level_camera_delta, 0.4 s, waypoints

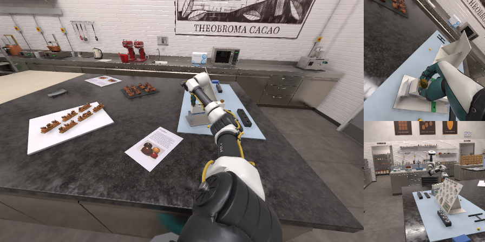R 94 398 772, 0 100 0, -2 0 100, 20, tips 15 31 124, 24 65 126, 6 67 125, -10 40 62, -21 39 56. Base. Head -58 34. Camera 563, 2 58 81, 100 -3 0

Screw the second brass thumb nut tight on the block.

R500500501500577500485t502519494i498488496m500492497r500500496l500500497 B500500500 E503500
